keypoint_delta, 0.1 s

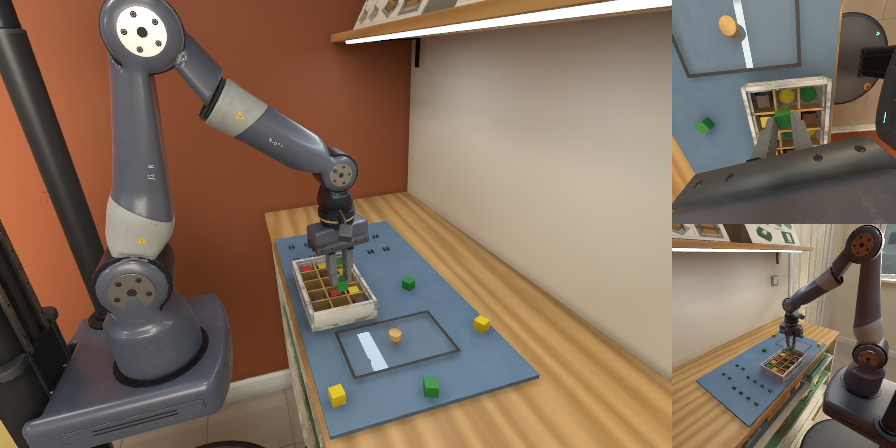R -13 412 638, 0 100 -1, -89 0 -46, 21. Base. Camera 509, -2 42 91, 100 5 0

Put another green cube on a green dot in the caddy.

R486502536499499493503499506 B500500500
